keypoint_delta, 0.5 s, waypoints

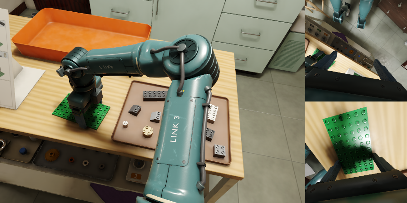R -160 576 413, 0 100 -1, 33 0 94, 94. L -368 372 208, 0 100 0, -98 0 -19, 110. Base. Camera 589, 5 78 63, 100 -7 0

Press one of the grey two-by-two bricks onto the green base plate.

R501496500495501491503501509 L500500500 B500500500
